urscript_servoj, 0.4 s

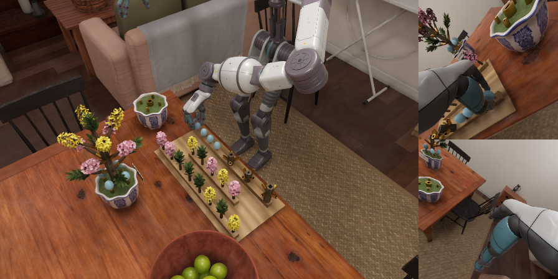R joints -23 67 43 129 65 -73 24, 469 -504 1114, 0 0 -100, 100 0 0, 119, tips 21 -14 152, 30 130 154, 6 130 155. L joints 85 38 -113 114 24 -77 88, 587 115 832, 1 25 -97, -100 8 1, 13, tips 22 -35 153, 23 -81 155, 9 -54 85. Torso joints 551. Base. Camera 1184 900 1866, -42 -50 -76, -75 66 -1
servoj([-0.4043, 1.1746, 0.7537, 2.2594, 1.1338, -1.2717, 0.4107]) # right
rq_move(0) # right
set_thumb([0.021, -0.014, 0.152]) # right
set_index([0.030, 0.130, 0.154]) # right
set_middle([0.006, 0.130, 0.155]) # right
servoj([1.4894, 0.6661, -1.9718, 1.9925, 0.4127, -1.3484, 1.5302]) # left
rq_move(228) # left
set_thumb([0.022, -0.035, 0.153]) # left
set_index([0.023, -0.081, 0.155]) # left
set_middle([0.009, -0.054, 0.085]) # left
set_torso([0.551])
set_base([0.000, 0.000, 0.0000])

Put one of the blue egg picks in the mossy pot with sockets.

servoj([-0.4049, 1.1748, 0.7515, 2.2563, 1.1341, -1.2696, 0.4088]) # right
servoj([1.5498, 0.6632, -1.9400, 2.0389, 0.4897, -1.3954, 1.5037]) # left
rq_move(255) # left
set_thumb([0.022, -0.040, 0.152]) # left
set_index([0.024, -0.077, 0.154]) # left
set_middle([0.009, -0.054, 0.084]) # left
set_base([0.000, 0.000, 0.0001])
